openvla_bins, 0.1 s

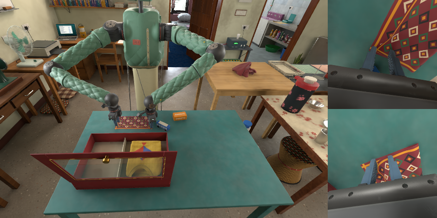R -342 100 1129, -2 77 64, 13 -63 76, 26. L -94 116 1121, -4 77 64, -31 -61 73, 28. Base. Camera 813, 3 -78 -63

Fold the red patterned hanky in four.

128 128 128 128 128 128 70 128 129 128 128 128 128 70 128 128 128
